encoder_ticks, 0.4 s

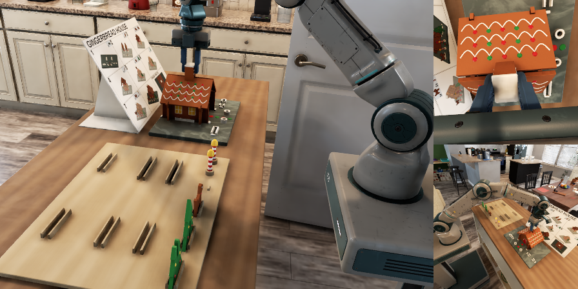R joints 28 46 -10 61 7 74 54, 601 -349 170, 0 0 -100, -100 2 0, 29. Torso joints 525. Base. Camera 363 773 513, 11 -88 -47, -99 -15 6
2364,2566,1934,2743,2131,2885,2664,29,525,0,0,2048

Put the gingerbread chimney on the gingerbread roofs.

2364,2566,1934,2743,2131,2885,2664,44,525,0,0,2048
